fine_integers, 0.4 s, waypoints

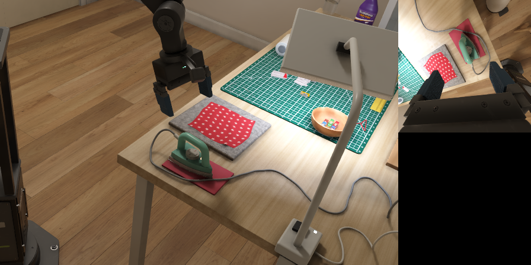R 494 -272 182, 29 -16 -94, -89 -41 -21, 94. Camera 268 -1060 717, 26 76 -60, 97 -21 15
49420,-27205,18200,-25636,16869,-5275,9397

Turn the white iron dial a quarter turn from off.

46792,-25685,21018,-25172,16580,-7381,9397
